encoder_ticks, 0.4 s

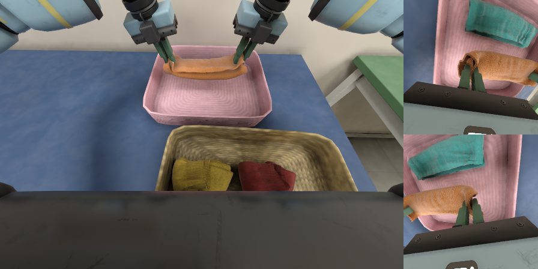R joints 131 29 -82 81 -82 87 53, 611 -114 127, 10 23 -97, 2 -97 -23, 9. L joints 132 26 -84 80 98 -87 56, 609 97 127, 10 -22 -97, 0 -97 22, 6. Torso joints 291. Base. Head 0 61. Camera 215 0 373, 48 0 -88, 0 -100 0
3539,2373,1110,2970,1112,3042,2649,9,3552,2349,1092,2964,3165,1063,2681,6,291,0,0,2048,2049,2743

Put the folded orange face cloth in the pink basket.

3507,2367,1098,2938,1088,3011,2616,5,3529,2328,1063,2924,3150,1105,2656,5,291,0,0,2048,2048,2743
